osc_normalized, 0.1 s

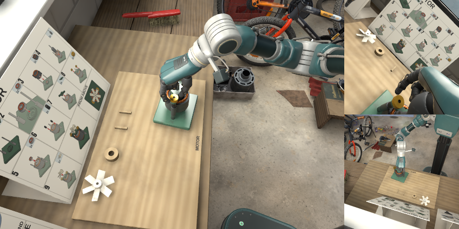R 514 -154 138, 0 0 -100, 89 45 0, 14, tips 6 27 124, 24 67 126, 6 45 69, -10 41 62, -22 41 57. Camera 365 280 721, 19 -53 -83, -93 -37 3

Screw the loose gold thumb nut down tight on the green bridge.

[0.000, 0.000, 0.000, 0.000, 0.000, 0.000, 0.93, 0.010, 0.014, 0.000, -0.008, -0.015, -0.003, 0.000, 0.000, 0.000, 0.000, 0.000, 0.000, 0.000, 0.000, 0.000]
